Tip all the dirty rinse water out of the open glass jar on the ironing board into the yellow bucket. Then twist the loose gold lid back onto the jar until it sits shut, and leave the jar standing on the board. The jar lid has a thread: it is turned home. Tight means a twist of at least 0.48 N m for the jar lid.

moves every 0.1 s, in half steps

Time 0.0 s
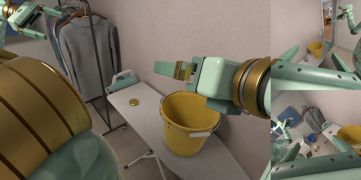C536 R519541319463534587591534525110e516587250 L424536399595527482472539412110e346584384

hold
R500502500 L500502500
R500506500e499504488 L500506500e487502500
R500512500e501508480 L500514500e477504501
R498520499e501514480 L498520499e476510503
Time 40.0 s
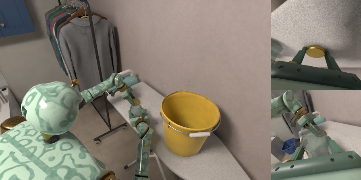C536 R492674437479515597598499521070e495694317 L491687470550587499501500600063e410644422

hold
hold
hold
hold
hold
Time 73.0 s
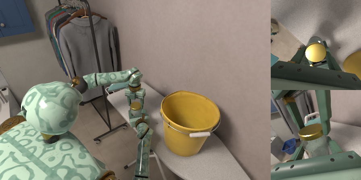C536 R491674436478514597598499522070e494695317 L494665431501600499588498453067e422613418

L497502501504606505500
R504500502 L497502501504606505500
L497502501504606505500
L497502501504606505500
L497502501505606503500
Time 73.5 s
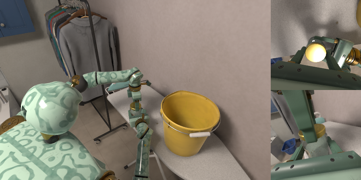C536 R491673436478514597598499522070e494695317 L494665431500600499508499400067e423610417

L496502503505604503500
L496502503505606503500e500496500
L498502504505606503500
L498502504504604500500
L498502504504592500500
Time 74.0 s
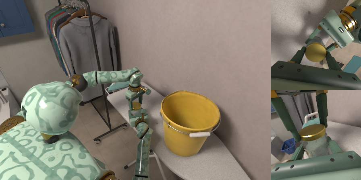C536 R491674437479515597598498522070e494694317 L494666431500600499422499438067e423609417

L498502504504576500500
L498502504504560500500
L500500504504544500500
L498500504504528500500
hold
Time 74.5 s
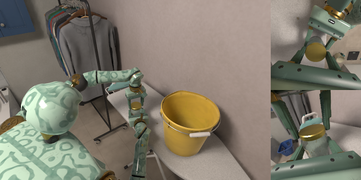C536 R492673437485515598599498516070e491695317 L494666431499600499406499467067e424608416

hold
hold
hold
R497500496498486504540 L496502503503516499540
L496502503503516499540
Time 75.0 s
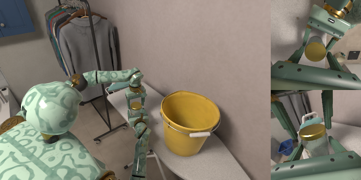C536 R492674437483516597598499517099e491695317 L494666432499600500405499469093e424608416

L497500501503514499533
hold
R498496495 L498494499
R500496487 L498486499
R505496473 L499472497
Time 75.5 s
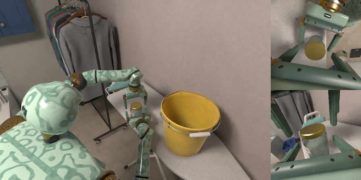C536 R492673435479516596598499521110e495695316 L494664432500600501404500474110e423607417

R508492459 L497456496
R511488445 L488444489
R512484434 L474438482
R511482431 L466442475
R511480440 L462454473
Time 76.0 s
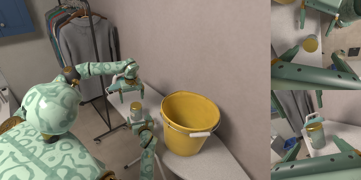C536 R496670418479516596598500522110e498697304 L488649427500600501403500474110e417598417

R511480454 L466466478
R506484467 L474478484
R503492481 L485488490
R502496492 L494494495
hold
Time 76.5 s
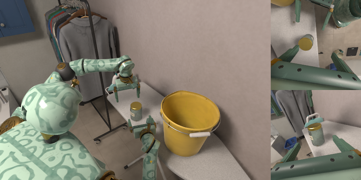C536 R497667412479516596598500522110e501698298 L483645424500600501403500474110e411593419

hold
hold
hold
hold
hold
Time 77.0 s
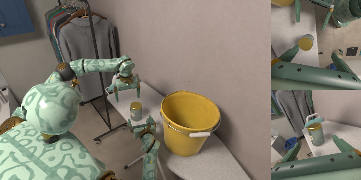C536 R497667412479516596598500522110e501698298 L483645424500600501403500474110e411593419

hold
hold
hold
hold
hold
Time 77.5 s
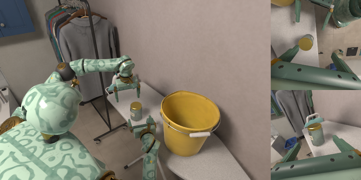C536 R497667412479516596598500522110e501698298 L483645424500600501403500474110e411593419

hold
hold
hold
hold
hold
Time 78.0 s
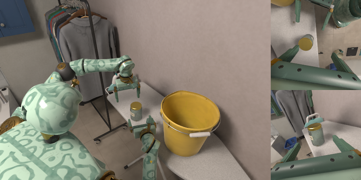C536 R497667412479516596598500522110e501698298 L483645424500600501403500474110e411593419

hold
hold
hold
hold
hold
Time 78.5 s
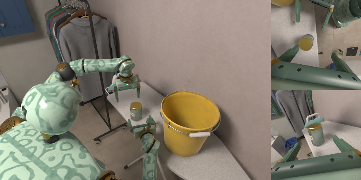C536 R497667412479516596598500522110e501698298 L483645424500600501403500474110e411593419

hold
hold
hold
hold
hold
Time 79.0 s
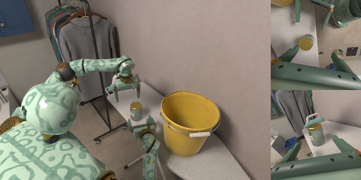C536 R497667412479516596598500522110e501698298 L483645424500600501403500474110e411593419

done
